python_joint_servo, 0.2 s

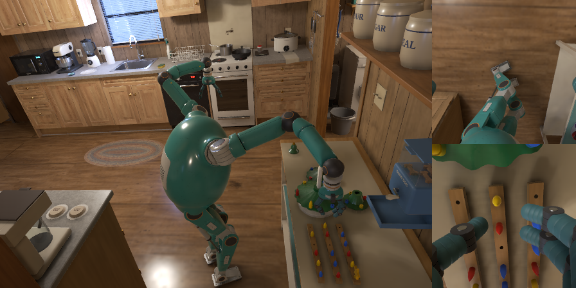R joints 127 35 114 93 73 78 110, 374 -591 114, 5 2 -100, 89 -45 3, 30, tips 0 -24 146, 12 24 147, -12 23 147. L joints 76 146 -54 111 -52 93 -32, 237 524 270, 0 0 -100, 89 -46 0, 126, tips 0 75 145, 12 -74 147, -12 -74 147. Torso joints 435. Base. Camera -233 -1244 1000, 22 82 -53, 94 -32 -12
right.servo_j([2.209, 0.606, 1.994, 1.623, 1.267, 1.362, 1.924])
right.gripper.move(0.030)
right.move_thumb(0.000, -0.024, 0.146)
right.move_index(0.012, 0.024, 0.147)
right.move_middle(-0.012, 0.023, 0.147)
left.servo_j([1.327, 2.544, -0.948, 1.937, -0.913, 1.624, -0.560])
left.gripper.move(0.126)
left.move_thumb(0.000, 0.075, 0.145)
left.move_index(0.012, -0.074, 0.147)
left.move_middle(-0.012, -0.074, 0.147)
torso.move(0.435)
base.move(0.000, 0.000, 0.000)

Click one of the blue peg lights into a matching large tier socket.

right.servo_j([2.099, 0.707, 2.020, 1.403, 1.277, 1.383, 2.052])
right.gripper.move(0.031)
right.move_thumb(0.000, -0.024, 0.145)
right.move_middle(-0.012, 0.024, 0.147)
left.servo_j([1.326, 2.544, -0.948, 1.937, -0.914, 1.624, -0.559])
